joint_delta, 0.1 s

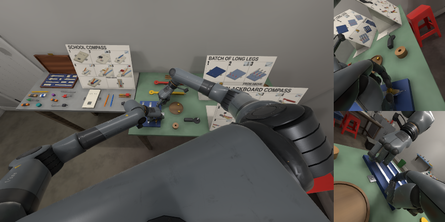R joints 28 41 -37 76 96 -72 -85, 516 -181 20, -2 15 -99, -13 98 15, 0, tips 35 77 94, 30 110 120, 6 40 65, -13 38 59. L joints 43 31 -78 99 59 -43 -19, 412 -84 22, 1 1 -100, 3 100 1, 2, tips 17 -32 107, 25 -57 109, 6 -44 66, -13 -41 59. Torso joints 740. Base. Head -24 61. Camera 109 -26 696, 44 -19 -88, -40 -92 0

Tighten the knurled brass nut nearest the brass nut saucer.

R501499496499493503502500t500500500i500496502m500499500r500500500 L568474488441702458256498t501495498i500506497m500500498r500499498 B500500500
